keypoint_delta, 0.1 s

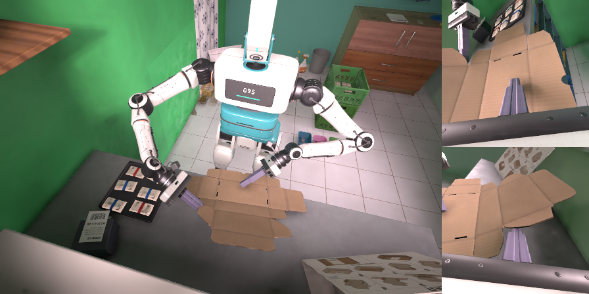R -43 781 363, 77 45 -45, -40 -20 -89, 0. L 113 853 528, -80 50 -33, 0 55 84, 0. Base. Camera 878, 1 75 66, 100 -2 0

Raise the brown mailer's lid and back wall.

R510478532501500503501500503 L500511497504510505504506497 B500500500
